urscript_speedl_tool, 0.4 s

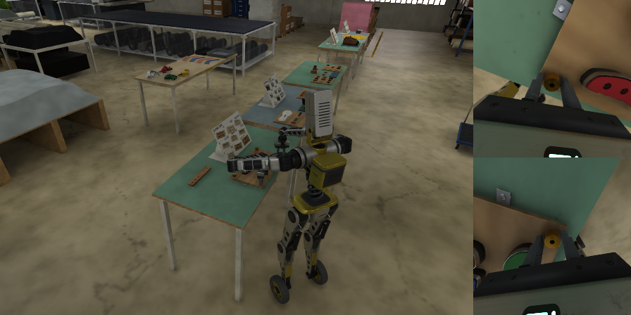R 374 1273 2021, 0 100 0, 100 0 9, 35. L 187 1275 1646, -1 100 -1, 22 1 97, 35. Base. Camera 1313, 1 54 84, 100 -1 0

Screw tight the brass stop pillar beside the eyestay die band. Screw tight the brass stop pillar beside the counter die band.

speedl(in_tool([0.000, 0.000, 0.000, 0.00, 0.00, -0.35]), a=5) # right
rq_move(244) # right
speedl(in_tool([0.000, 0.000, 0.001, 0.00, 0.00, -0.34]), a=5) # left
rq_move(244) # left
set_base([0.000, 0.000, 0.000])
